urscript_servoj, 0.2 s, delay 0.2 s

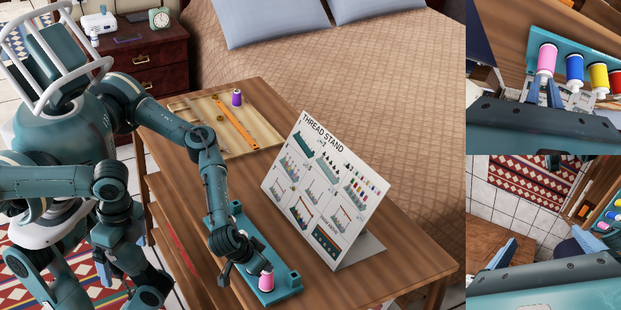R joints -21 137 34 99 -47 87 -149, 415 -290 369, 0 0 -100, 0 100 0, 110. L joints 87 -10 -108 47 66 -94 120, 595 41 109, 31 54 -78, -87 49 0, 14. Torso joints 371. Base. Camera 953 -899 1220, -35 72 -60, 90 43 0
servoj([-0.3640, 2.3939, 0.5890, 1.7328, -0.8143, 1.5164, -2.6035]) # right
rq_move(0) # right
servoj([1.5196, -0.1681, -1.8819, 0.8237, 1.1490, -1.6410, 2.0918]) # left
rq_move(222) # left
set_torso([0.371])
set_base([0.000, 0.000, 0.0000])

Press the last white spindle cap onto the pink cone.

servoj([-0.3649, 2.3940, 0.5889, 1.7328, -0.8146, 1.5157, -2.6035]) # right
servoj([1.5177, -0.1688, -1.8823, 0.8212, 1.1480, -1.6396, 2.0909]) # left
rq_move(189) # left
